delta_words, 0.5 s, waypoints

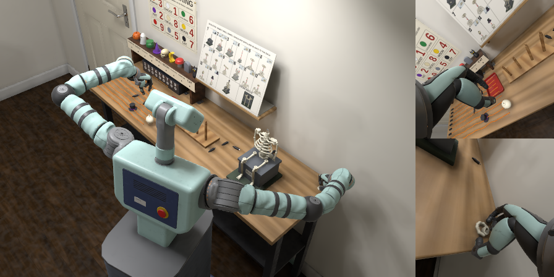R 527 1411 1184, -5 100 0, -10 0 99, 25, tips 13 13 91, 13 65 91, 5 37 62. L -277 1142 1548, 0 100 0, -63 0 -77, 12, tips 12 -22 105, 13 -57 105, 6 -36 63. Base. Camera 1409, 1 68 73, 100 -1 0

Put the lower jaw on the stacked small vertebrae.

R left 1 down 2 tipaway 0 close 6t501504500i501495500m500500500 L right 0 close 1t500500500i500500500m500500500 B500500500
